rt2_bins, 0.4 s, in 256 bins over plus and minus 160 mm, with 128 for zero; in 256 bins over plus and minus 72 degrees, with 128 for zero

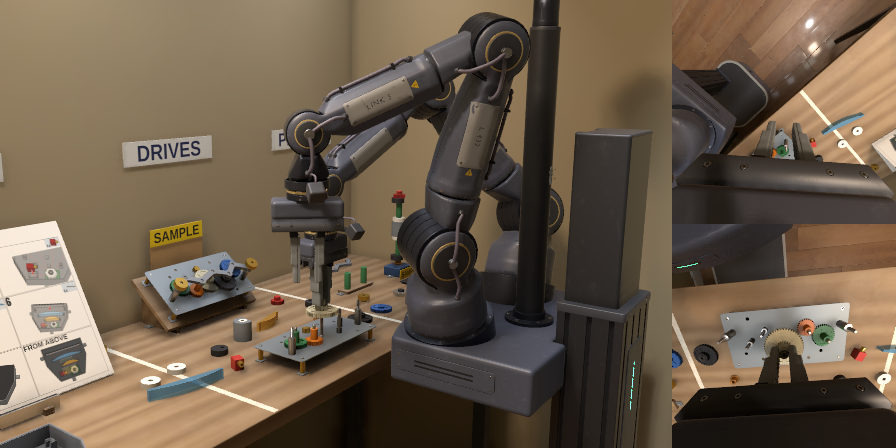R 311 200 107, 0 0 -100, 0 100 0, 13. L 181 401 221, 0 0 -100, 74 68 0, 23. Camera -516 1254 524, 59 -78 -20, -80 -60 0

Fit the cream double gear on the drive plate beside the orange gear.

0 129 127 123 128 128 128 254 128 128 128 128 128 128 202
